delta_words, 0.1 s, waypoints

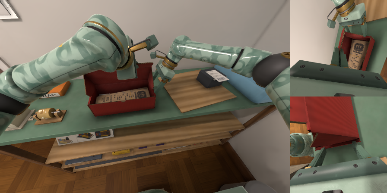R 50 345 421, -46 89 -8, -18 0 98, 84. L -39 192 355, 18 59 78, 12 78 -62, 3. Base. Head -10 46. Camera 448, 0 72 70, 100 0 0

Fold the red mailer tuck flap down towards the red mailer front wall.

R down 7 near 1 tipright 1 open 1 L down 8 near 2 tipaway 9 tipleft 2 close 3 B500501500 E502500
